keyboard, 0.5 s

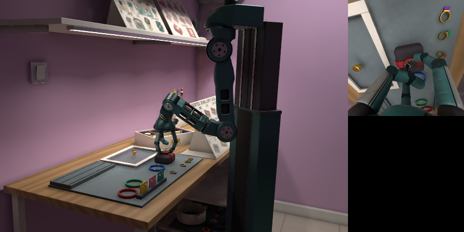R -37 424 1510, 0 100 0, 43 0 -90, 40, tips 0 30 107, 24 14 154, -24 14 154. Base. Camera 489, 0 17 98, 100 -2 0

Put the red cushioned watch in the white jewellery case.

> r41 x15
